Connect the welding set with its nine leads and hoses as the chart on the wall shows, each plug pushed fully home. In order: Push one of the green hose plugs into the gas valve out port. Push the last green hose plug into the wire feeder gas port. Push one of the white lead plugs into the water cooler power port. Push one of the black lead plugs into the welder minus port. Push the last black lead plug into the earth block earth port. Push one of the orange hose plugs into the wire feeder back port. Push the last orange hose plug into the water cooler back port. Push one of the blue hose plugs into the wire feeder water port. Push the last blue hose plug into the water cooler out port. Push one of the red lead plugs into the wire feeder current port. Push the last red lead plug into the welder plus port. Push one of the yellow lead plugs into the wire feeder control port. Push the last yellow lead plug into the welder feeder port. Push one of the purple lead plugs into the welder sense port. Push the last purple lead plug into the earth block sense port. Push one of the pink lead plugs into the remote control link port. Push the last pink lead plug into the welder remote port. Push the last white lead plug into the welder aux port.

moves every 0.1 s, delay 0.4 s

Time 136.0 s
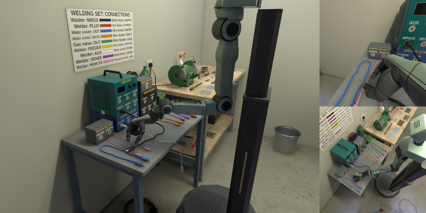C522 R461657516469583454417500556020t520529649i520584650m508553590r487548580e590614547

hold
R500502500500504500500
R499504499500509500500
R499507497500514500500
R498508496500517500500
R498509496500518500500
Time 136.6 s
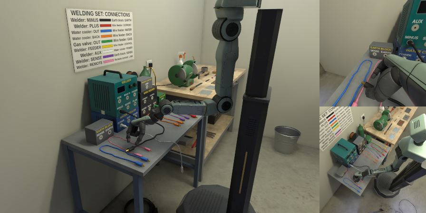C522 R461657516469583454417500556020t520529649i520584650m508553590r487548580e590614547

R498511496500518499500
R498513497500515500500
R498513498500508500500
R500512500500503500500
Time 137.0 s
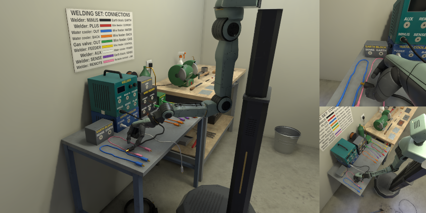C522 R460660515459583461431500572020t520529649i520584650m508553590r487548580e587614547

R500507500500501500500
R501504500
R500503500
Rt499500500i500499500
